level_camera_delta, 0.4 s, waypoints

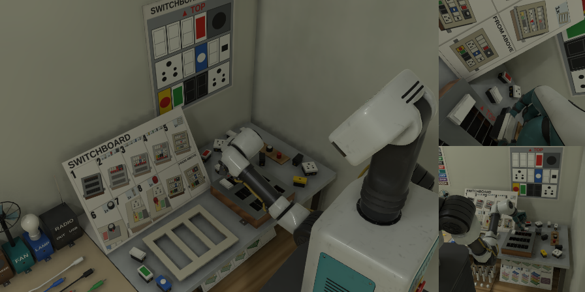R 67 942 1090, 33 89 31, -68 -1 74, 25, tips 15 19 124, 16 73 125, 6 45 62, -10 43 56, -22 42 51. Base. Camera 1051, 0 63 78, 100 0 0

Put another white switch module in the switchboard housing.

R476514469500500500485t502522495i502477494m500500500r500500500l500500500 B500500500
